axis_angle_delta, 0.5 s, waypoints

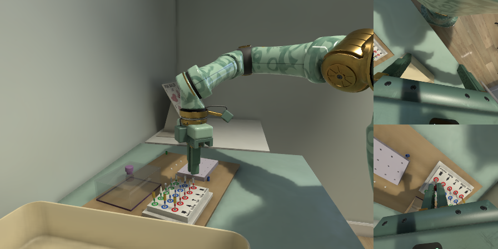R 382 -418 90, 0 0 -100, 0 100 0, 7. L 285 1 319, 0 0 -100, 0 100 0, 110. Base. Camera 611 65 335, -39 -89 -24, -92 40 0

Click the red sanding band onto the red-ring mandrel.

right position: 0.1 -0.1 -1.3; rotation: -0.64 0.26 0.72 0.1; gripper: 0.0
left position: 0.0 0.0 0.0
base: 0.0 0.0 0.0
